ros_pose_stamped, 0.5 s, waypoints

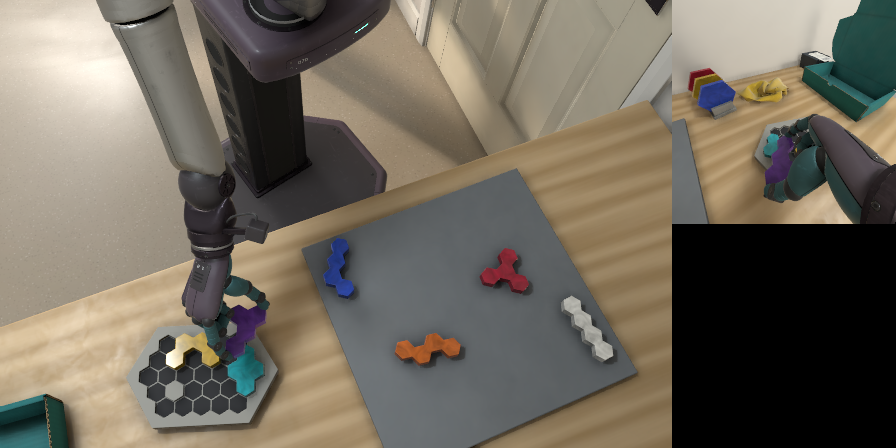R 453 -349 92, 47 19 -86, 37 -93 -1, 54, tips 15 0 124, 15 93 125, 6 45 63, -11 43 56, -22 42 51. Base. Camera 740 -391 1049, -33 24 -91, 59 81 0
pose: {position: {x: 0.4526, y: -0.3489, z: 0.0920}, orientation: {x: -0.948, y: -0.179, z: -0.257, w: 0.051}}
gripper: {position: 0.0536}
thumb: {thumb_x: 0.0148, thumb_y: 0.0004, thumb_z: 0.1243}
index: {index_x: 0.0150, index_y: 0.0930, index_z: 0.1253}
middle: {middle_x: 0.0064, middle_y: 0.0450, middle_z: 0.0628}
ring: {ring_x: -0.0106, ring_y: 0.0426, ring_z: 0.0560}
little: {little_x: -0.0221, little_y: 0.0420, little_z: 0.0513}
base: {forward: 0.0000, left: 0.0000, turn_left: 0.000}

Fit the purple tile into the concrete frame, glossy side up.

pose: {position: {x: 0.4500, y: -0.3925, z: 0.0614}, orientation: {x: -0.939, y: -0.219, z: -0.257, w: 0.059}}
gripper: {position: 0.0387}
thumb: {thumb_x: 0.0152, thumb_y: 0.0203, thumb_z: 0.1243}
index: {index_x: 0.0159, index_y: 0.0741, index_z: 0.1259}
middle: {middle_x: 0.0065, middle_y: 0.0451, middle_z: 0.0627}
ring: {ring_x: -0.0108, ring_y: 0.0428, ring_z: 0.0557}
little: {little_x: -0.0217, little_y: 0.0419, little_z: 0.0513}
base: {forward: -0.0002, left: -0.0002, turn_left: 0.000}
